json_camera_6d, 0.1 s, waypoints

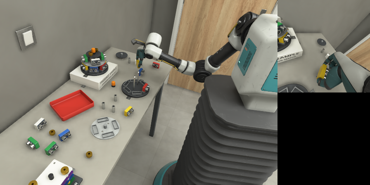R -3 -186 1249, -24 78 58, -20 -63 75, 28, tips 15 17 124, 15 75 125, 6 45 63, -10 43 56, -22 42 51. Base. Camera 737, 7 -78 -63
{"arm": {"position": [-0.003, -0.186, 1.249], "rotation": [-0.949, -0.065, -0.310, -0.203, -0.626, 0.753], "gripper": 0.028, "thumb": [0.015, 0.017, 0.124], "index": [0.015, 0.075, 0.125], "middle": [0.006, 0.045, 0.063], "ring": [-0.010, 0.043, 0.056], "little": [-0.022, 0.042, 0.051]}, "base": [0.000, 0.000, 0.000]}

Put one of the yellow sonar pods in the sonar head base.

{"arm": {"position": [-0.004, -0.186, 1.251], "rotation": [-0.951, -0.071, -0.300, -0.192, -0.624, 0.757], "gripper": 0.013, "thumb": [0.016, 0.028, 0.123], "index": [0.016, 0.063, 0.123], "middle": [0.006, 0.045, 0.063], "ring": [-0.010, 0.043, 0.056], "little": [-0.022, 0.042, 0.051]}, "base": [0.036, 0.091, -0.206]}
